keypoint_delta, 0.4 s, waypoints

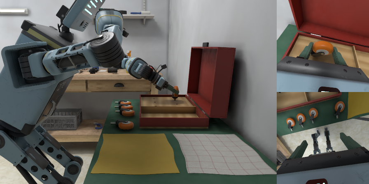R -141 77 1083, 0 100 0, 2 0 -100, 110. L 215 255 1312, 85 53 -1, -1 -1 -100, 63. Base. Camera 1150, 0 19 98, 100 0 0

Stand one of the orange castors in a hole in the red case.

R500500500 L500510501500500511500500489 B500500500
